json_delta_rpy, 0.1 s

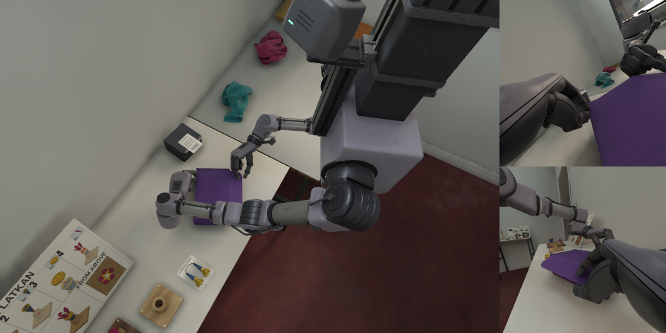R 299 -81 74, -6 75 -66, 85 39 36, 9, tips 15 30 124, 22 63 125, 5 43 74, -11 40 66, -27 37 59. L 485 -43 71, -19 -59 -79, -10 81 -58, 0, tips 15 -42 122, 21 -57 125, 5 -43 68, -12 -41 60, -27 -39 55. Base. Camera 281 532 1243, -1 -49 -87, -99 -11 7

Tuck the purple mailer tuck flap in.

{"right": {"position": {"x": 3.0, "y": 0.5, "z": 2.7}, "rotation": {"roll": 0.8, "pitch": -2.3, "yaw": -0.8}}, "left": {"position": {"x": -0.9, "y": 0.2, "z": 0.0}}}
